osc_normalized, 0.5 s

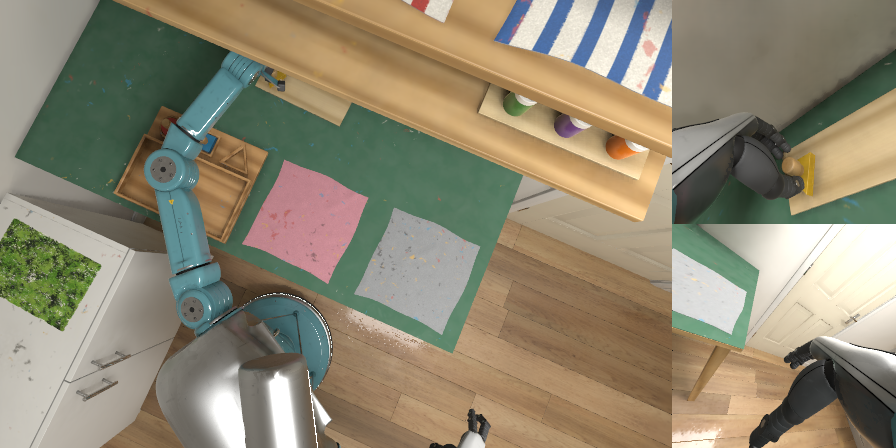R 403 -325 996, 0 0 -100, 100 0 0, 96, tips 15 -12 123, 21 106 124, 4 106 125. L 590 666 907, -1 0 -100, -76 -65 1, 39, tips 15 -20 125, 21 -74 125, 4 -74 125. Base. Camera 405 133 1932, 7 9 -99, 80 -60 0

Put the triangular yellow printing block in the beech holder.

[0.000, 0.000, 0.000, 0.000, 0.000, 0.000, -1.00, 0.000, 0.000, 0.000, 0.000, 0.000, 0.000, 0.000, 0.000, 0.000, 0.000, 0.002, -0.095, 0.000, 0.000, 0.000, 0.56, 0.001, -0.043, 0.001, 0.000, 0.051, 0.000, 0.000, 0.052, 0.000, 0.000, 0.000, 0.000]
